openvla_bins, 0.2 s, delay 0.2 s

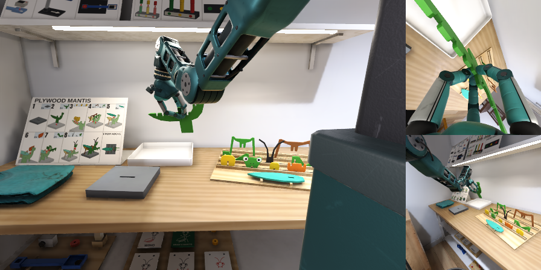R -88 -78 768, 37 73 57, 81 -55 18, 1, tips 0 -5 151, 12 7 152, -6 4 152. Base. Camera 1073, 0 -97 -24

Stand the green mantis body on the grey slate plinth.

104 138 111 131 127 129 13 128 128 128 128 128 128 128 128 128 128 128 128
